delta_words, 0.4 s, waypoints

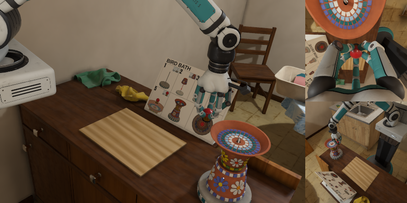R 220 468 776, -1 100 1, -100 -1 5, 26, tips 0 -21 146, 19 -6 146, 12 17 147, -13 17 147, -20 -7 146. Base. Camera 1591, 4 50 87, 100 -8 0

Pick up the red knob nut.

R right 77 up 33 near 38 cw 5 close 15t500528480i464511471m477467468r525467468l538514468 B500500500
